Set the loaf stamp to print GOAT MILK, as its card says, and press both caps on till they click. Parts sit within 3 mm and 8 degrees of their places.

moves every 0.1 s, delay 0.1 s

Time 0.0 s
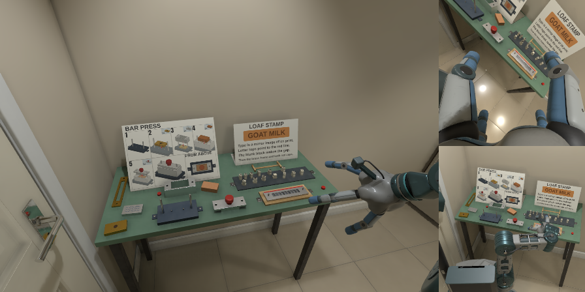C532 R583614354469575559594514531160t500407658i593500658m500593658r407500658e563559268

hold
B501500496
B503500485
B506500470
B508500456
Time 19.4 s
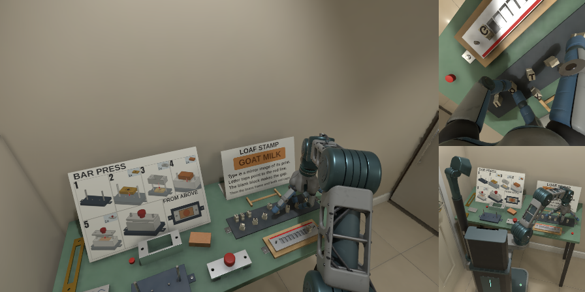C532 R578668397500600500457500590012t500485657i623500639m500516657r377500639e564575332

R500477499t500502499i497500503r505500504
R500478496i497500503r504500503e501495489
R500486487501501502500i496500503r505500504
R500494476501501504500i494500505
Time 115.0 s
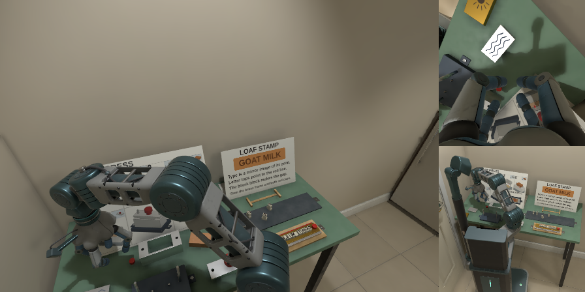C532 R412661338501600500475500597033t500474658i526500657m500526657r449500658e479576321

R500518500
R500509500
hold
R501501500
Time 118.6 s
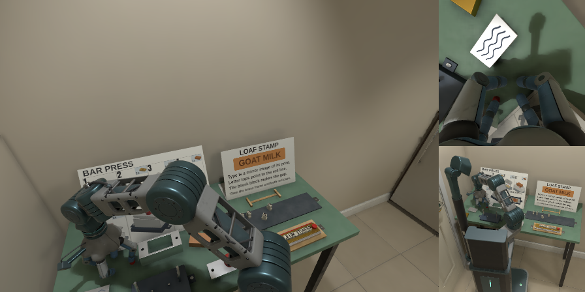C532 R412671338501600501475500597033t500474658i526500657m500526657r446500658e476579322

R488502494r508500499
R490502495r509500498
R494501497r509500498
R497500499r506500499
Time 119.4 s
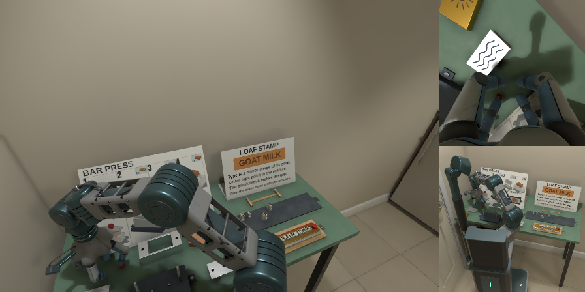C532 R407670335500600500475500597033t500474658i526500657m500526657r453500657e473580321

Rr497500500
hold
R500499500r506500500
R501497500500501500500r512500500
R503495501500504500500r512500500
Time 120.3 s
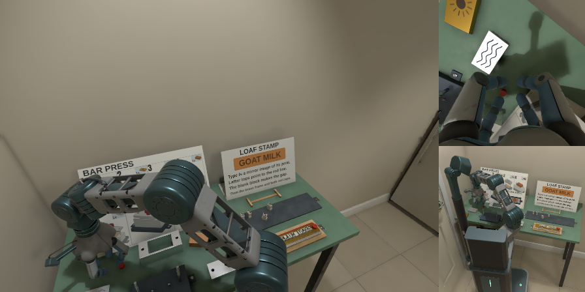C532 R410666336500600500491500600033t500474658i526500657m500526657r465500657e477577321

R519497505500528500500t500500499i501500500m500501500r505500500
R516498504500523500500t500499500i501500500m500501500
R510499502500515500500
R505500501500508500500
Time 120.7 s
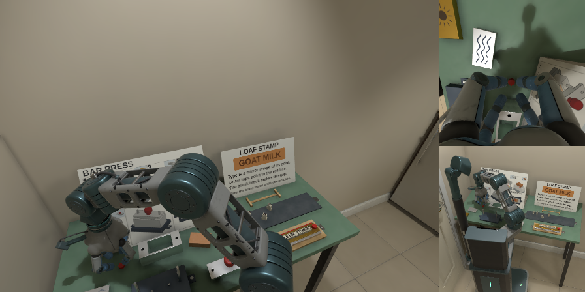C532 R418664338499600500530500595033t500474657i526500657m500526657r471500657e484573321

hold
hold
hold
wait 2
R498501500500500499500t500503499i495500498m500496498r505500498
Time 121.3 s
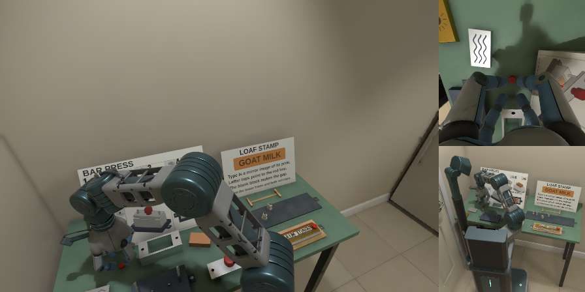C532 R419664338499600500537500593034t500473657i527500657m500527657r473500657e485573321

R497504500t500512495i482500492m500482492r518500492
R497509500t500505498i492500497m500492497r508500497
R499513499t500512494i481500490m500481490r519500490
R500515499t500498501i502500502m500502502r498500502
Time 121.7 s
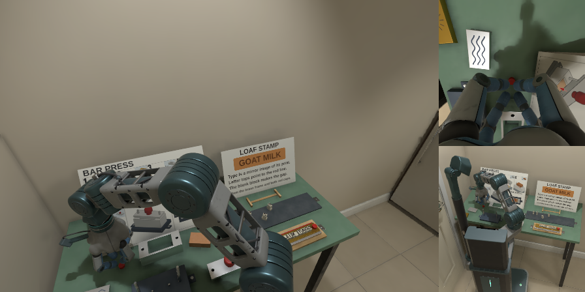C532 R418666338500600500537500593015t500481654i515500653m500516653r485500653e483574321

R500515500t500506498i492500496m500492496r509500496e498508501
R500511500t500492505i513500507m500512507r487500507
R500505500t500493504
R500502500m500511505r488500505
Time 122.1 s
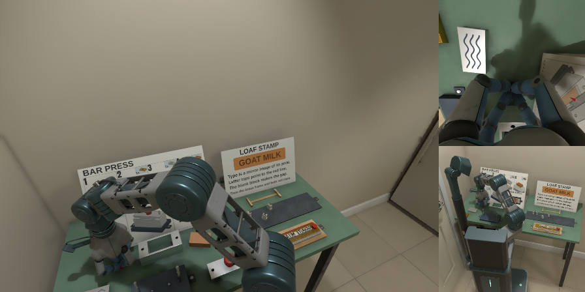C532 R418671338500600500537500593015t500481655i516500654m500516654r485500654e481576322

Ri505500502
hold
hold
Ri493500500r507500500
hold
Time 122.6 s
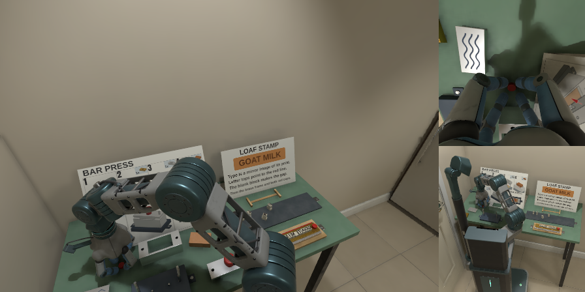C532 R418672338500600500537500593028t500476657i523500657m500524657r476500657e482576322

Ri493500500r507500500
Ri492500499r508500499
Ri491500498r509500498
Ri490500497r510500497
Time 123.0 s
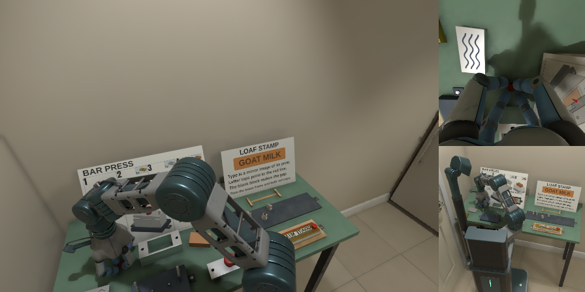C532 R418672338500600500537500593028t500476657i515500657m500524657r484500657e482576322

Ri492500498r508500498
Ri490500496r509500497
Ri489500496r510500497
Ri488500494r511500495
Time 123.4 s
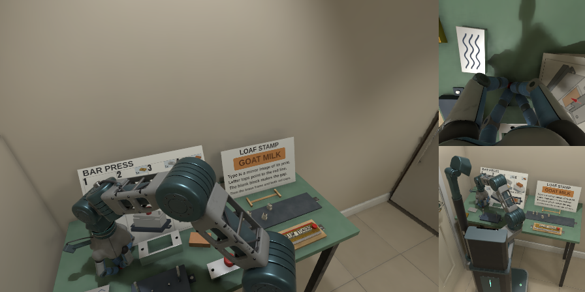C532 R418672338500600500537500593028t500476657i509500657m500524657r491500657e482576322

Ri486500492r513500493
Ri485500491r515500491
hold
R500499500
R500494500
R500482500
R500470500
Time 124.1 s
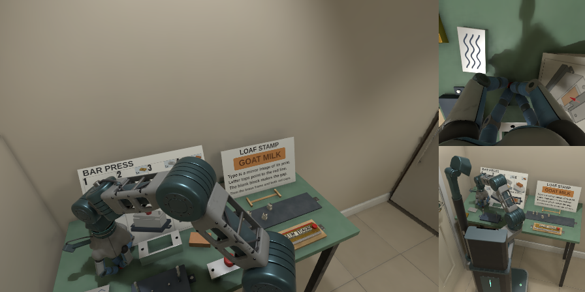C532 R418669338500600500537500593028t500476657i509500657m500524657r491500657e483575321

R499458500
R500452500
R504456500
R509464501
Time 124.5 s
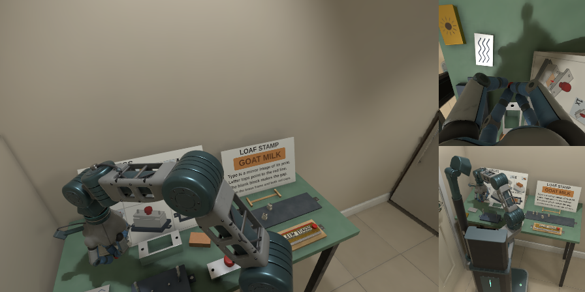C532 R418654338500600500537500593028t500476657i509500657m500524657r491500657e486571320

R520478503501500500500
R532489504503500501500
R547496506507500503500
R557498507510501505500
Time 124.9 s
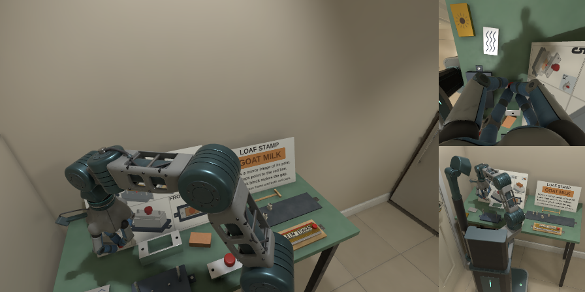C532 R427644339499600502537498593028t500476657i509500657m500524657r491500657e496566318

R564499507513501506500
R566500507515500506500
R566500507515500506500
R566500507513501505500e568496476
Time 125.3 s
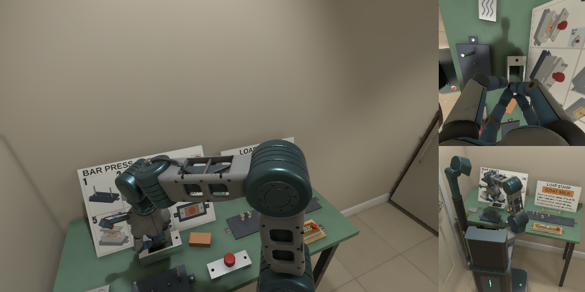C532 R456643343488597523539483591028t500476657i509500657m500524657r491500657e532559308

R565500508509501504500e563499474
R565500508
R564501508
R564500509496500498500
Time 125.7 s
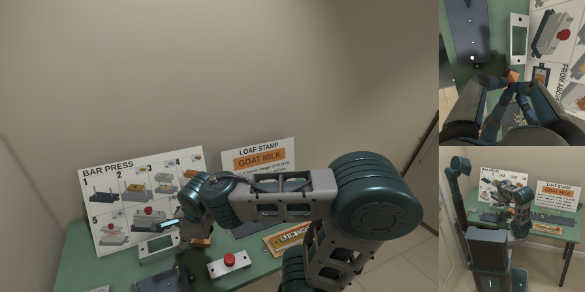C532 R480643347483593534540475588028t500476657i509500657m500524657r491500657e552559299

R564500509492501495500
R564500510488501493500
R563500511485501493500
R564501511484500493500
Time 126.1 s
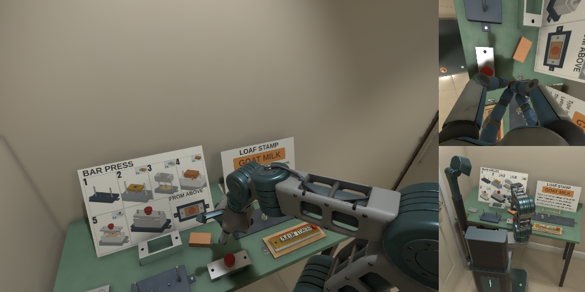C532 R507643350489596524540482590028t500476657i509500657m500524657r491500657e562560284

R562507510486500493500
R559514510488501493500
R550523508492501495500
R538530506495501497500
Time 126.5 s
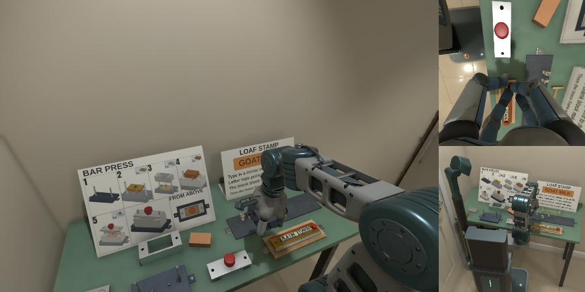C532 R537647354498600503539498592028t500476657i509500657m500524657r491500657e555559288

R523533504
R511530503500500498500
R504522501
R501513500
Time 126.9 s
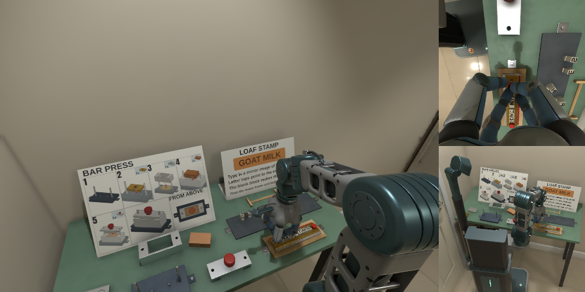C532 R546659355500600499539501592028t500476657i509500657m500524657r491500657e555559293

R500506500
R499502501
hold
hold
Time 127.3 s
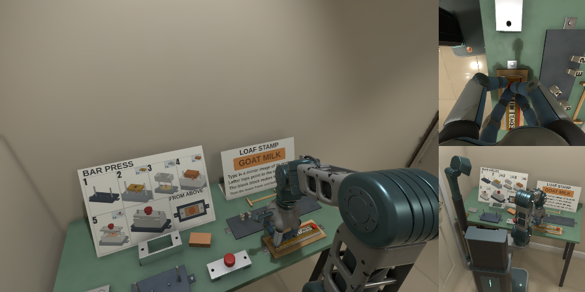C532 R546663356501600500539500592028t500476657i509500657m500524657r491500657e554559295

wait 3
R499501500
R499502500
R500503500
R500504499
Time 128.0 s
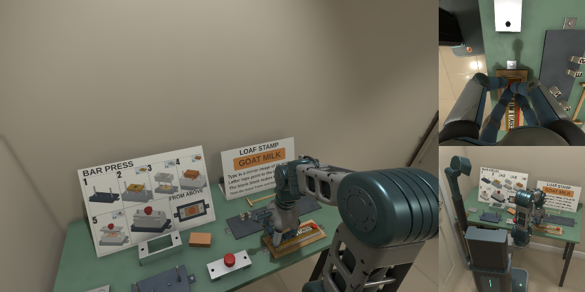C532 R546663356501600500539500592028t500476657i509500657m500524657r491500657e554559296

R500505499
R500505500
R500505500
R500505500
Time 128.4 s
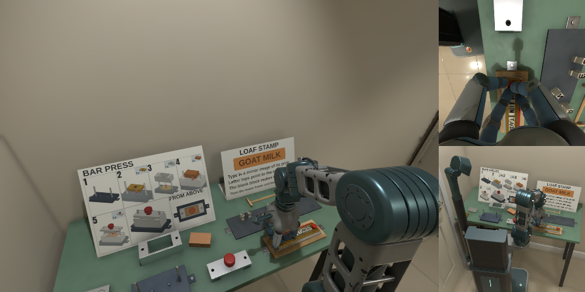C532 R546665356501600500539500592028t500476657i509500657m500524657r491500657e554559297

R500506500
hold
Ri495500496r506500495
Rr507500495
R500505500i494500495r509500494
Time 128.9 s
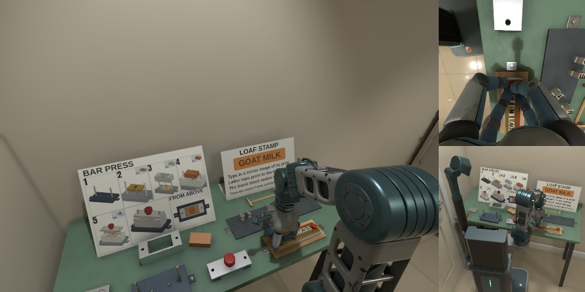C532 R546666356501600500539500592028t500476657i508500657m500524657r491500657e554559297

Ri491500494r513500492
Ri487500493r514500492
hold
R499502500
R499501500
R500500500
R500498500
hold
Ri495500498r505500498
Ri492500496r508500496
Ri489500495r512500495
Ri491500495r509500496
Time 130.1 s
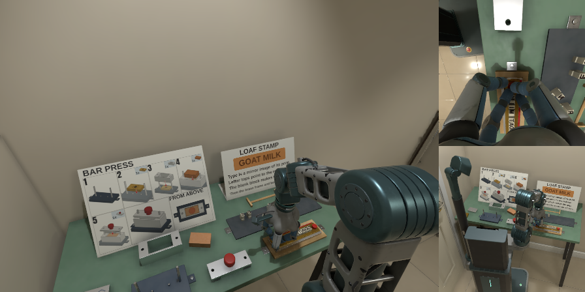C532 R546666356501600500539500592028t500476657i509500657m500524657r491500657e554559297

Ri497500498r503500498
R499501500t500499500i501500499m500501500r498500499
Rt500496500i504500500m500504500r496500500
R500499500t500494500i506500500m500506500r494500500
R500494500t500484500i526500501m500516500r475500501
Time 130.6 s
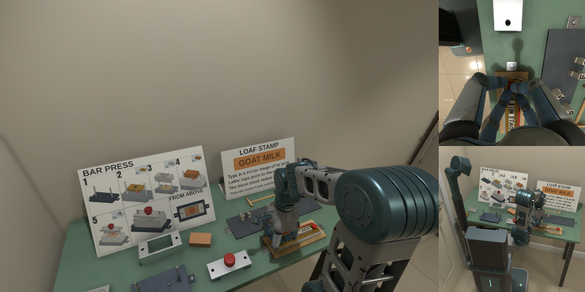C532 R546665356501600500539500592035t500473657i512500656m500527657r488500657e554559297

R500487500t500475500i536500501m500526500r464500501
R500476500t500467500i542500501m500534500r458500501
R501467500502500500500t500464500i542500500m500538500r458500500
R502461500505500500500t500472499i534500499m500530499r467500499
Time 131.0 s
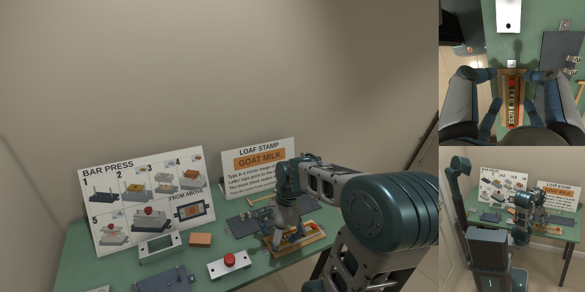C532 R546658356501600501539499592093t500443658i549500658m500555658r451500659e555559293

R502459500508500499500t500486499m500516499r479500499
R503464501513500498500e512502463
R504472501516500498500
R505483500518500498500
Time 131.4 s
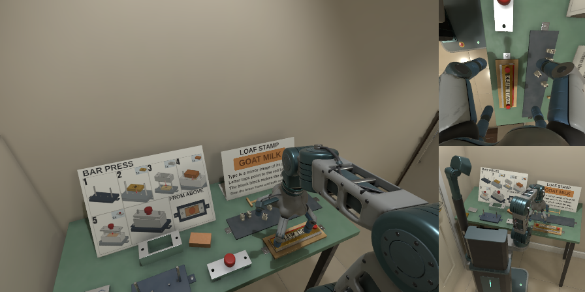C532 R547642356502599516539484591135t500423657i576500657m500577657r425500658e558559279

R504492502518500498500
R504497501515500498500
R504499500511500498500
R502500501507500499500
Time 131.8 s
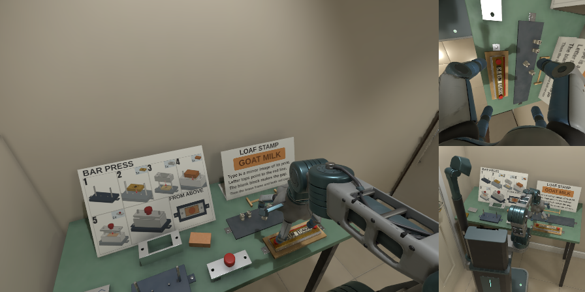C532 R549638357505591540538461584135t500423657i576500657m500577657r424500658e565562264

Re503499496
R500500500501500500500
hold
hold
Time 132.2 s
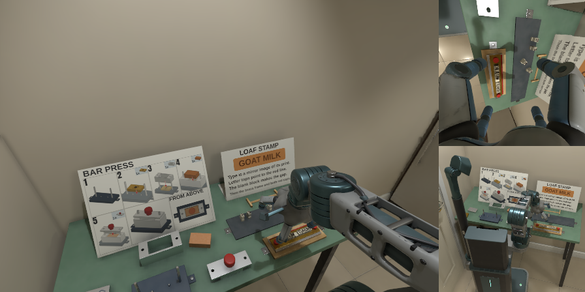C532 R550639358505590543538458582135t500423657i576500657m500577657r424500658e565562263

hold
hold
hold
hold
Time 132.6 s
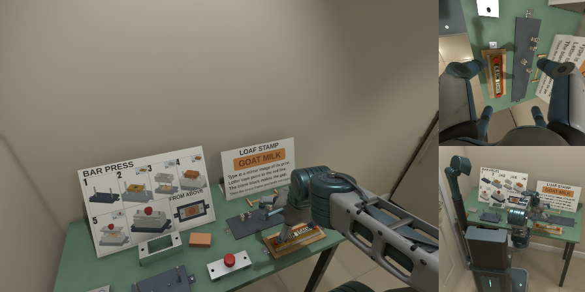C532 R549639358505590543538458582135t500423657i576500657m500577657r424500658e565562263

hold
hold
hold
hold
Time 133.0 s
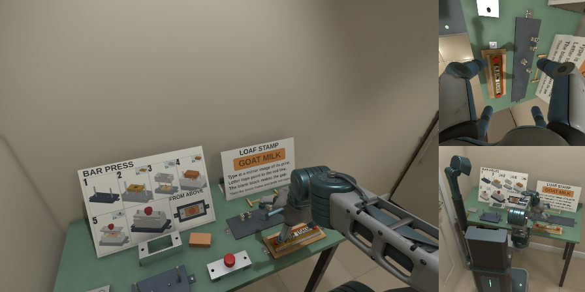C532 R549639358505590543538458582135t500423657i576500657m500577657r424500658e565562263

done
